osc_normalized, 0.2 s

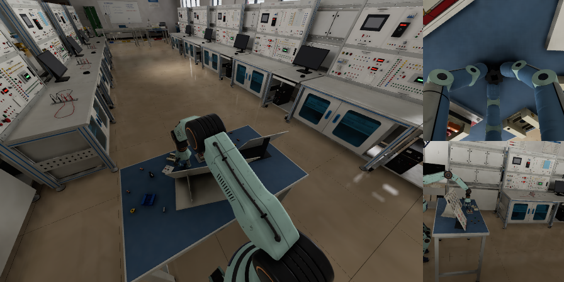R 610 -13 15, 0 0 -100, 99 16 0, 20, tips 0 -18 146, 16 9 146, -16 9 146. Base. Camera 41 164 748, 61 -41 -68, -56 -83 0

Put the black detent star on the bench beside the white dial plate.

[0.000, 0.000, 0.000, 0.000, 0.000, 0.000, 0.91, 0.000, -0.031, 0.017, 0.044, 0.029, 0.024, -0.042, 0.024, 0.023, 0.000, 0.000, 0.000]
